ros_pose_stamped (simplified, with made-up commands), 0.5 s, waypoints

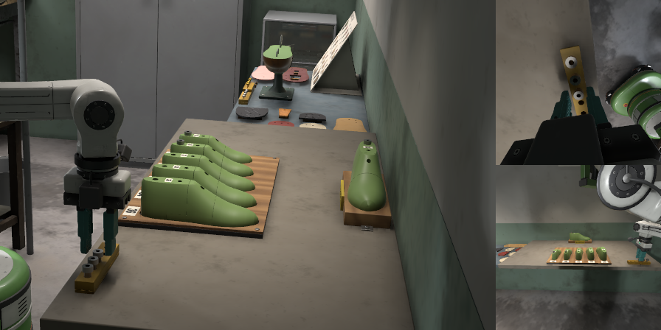R 772 54 49, 0 0 -100, -63 -78 0, 28. Base. Camera 1854 -397 566, -79 53 -31, 55 84 5
pose: {position: {x: 0.7721, y: 0.0539, z: 0.0487}, orientation: {x: -0.942, y: 0.335, z: -0.002, w: 0.001}}
gripper: {position: 0.0284}
base: {forward: 0.0000, left: 0.0000, turn_left: 0.000}

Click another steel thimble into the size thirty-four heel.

pose: {position: {x: 0.7725, y: 0.0540, z: 0.0446}, orientation: {x: -0.942, y: 0.335, z: 0.001, w: 0.002}}
gripper: {position: 0.0004}
base: {forward: -0.0001, left: -0.0001, turn_left: 0.000}
